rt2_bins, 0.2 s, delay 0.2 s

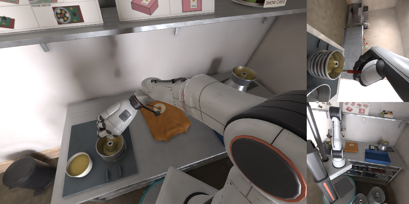R 164 515 1119, -15 73 -66, -99 -11 11, 8, tips 20 50 176, 33 79 177, 9 79 179, -14 61 79, -31 59 72. Base. Head 26 50. Camera 9 192 1645, 58 28 -77, 44 -90 0

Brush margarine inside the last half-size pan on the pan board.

0 128 128 128 128 128 128 254 128 128 128 128 128 128 128 128 128 128 128 128 128 128 128 128 128 128 128 128
